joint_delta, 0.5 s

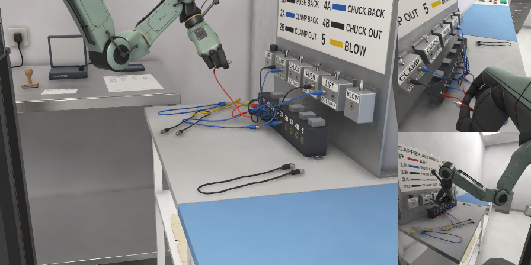R joints -39 20 100 -35 -111 127, 592 247 172, 50 26 -83, 0 -95 -30, 0, tips 22 43 128, 25 66 131, 8 54 76, -14 52 68. Torso joints 764. Base. Camera 219 -1326 477, 17 93 -32, 98 -18 -1

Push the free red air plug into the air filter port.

R516617332549501503501t504521488i504479486m500500500r500500500 B500500500
